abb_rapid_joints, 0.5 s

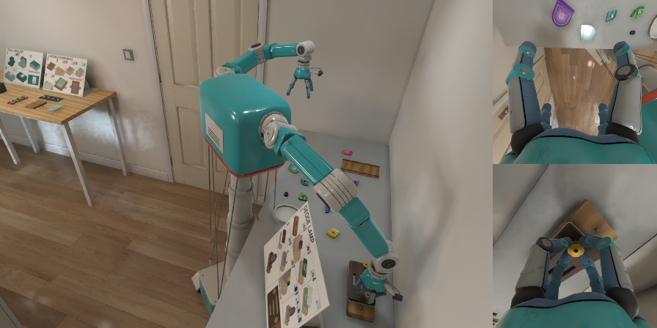R joints -24 93 -32 79 -68 38 13, 144 -710 68, 0 0 -100, -73 68 0, 18, tips 0 -15 123, 17 0 123, 0 16 123, -14 0 123. L joints 88 53 -58 104 -78 104 -18, 423 175 438, 0 0 -100, 0 -100 0, 126, tips 0 73 123, 73 0 123, 0 -73 123, -73 0 123. Torso joints 647. Base. Camera -541 -1082 1058, 38 73 -57, 89 -45 2
T_ROB_R: MoveAbsJ [-24.2,92.5,-32.0,78.6,-67.9,37.8,12.7], vmax, fine, tool0;
T_ROB_R: g_MoveTo 17.9;
T_ROB_R: Set_thumb [0.0,-14.9,122.7];
T_ROB_R: Set_index [16.8,0.0,122.7];
T_ROB_R: Set_middle [0.0,16.5,122.5];
T_ROB_R: Set_ring [-14.4,0.0,122.6];
T_ROB_L: MoveAbsJ [87.6,52.9,-57.5,104.0,-77.7,104.2,-18.4], vmax, fine, tool0;
T_ROB_L: g_MoveTo 126.1;
T_ROB_L: Set_thumb [0.0,72.7,123.1];
T_ROB_L: Set_index [72.8,0.0,123.1];
T_ROB_L: Set_middle [0.0,-72.8,123.1];
T_ROB_L: Set_ring [-72.8,0.0,123.1];
Set_torso [646.8];
Set_base [0.0,0.0,0.0];

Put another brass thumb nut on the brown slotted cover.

T_ROB_R: MoveAbsJ [-23.3,91.5,-32.4,77.7,-68.7,38.1,12.6], vmax, fine, tool0;
T_ROB_R: g_MoveTo 3.0;
T_ROB_R: Set_thumb [0.0,-2.9,116.8];
T_ROB_R: Set_index [-0.3,-1.0,113.7];
T_ROB_R: Set_middle [0.0,-0.6,113.5];
T_ROB_R: Set_ring [3.5,-1.0,112.7];
T_ROB_L: MoveAbsJ [87.6,52.8,-57.6,104.0,-77.7,104.2,-18.3], vmax, fine, tool0;
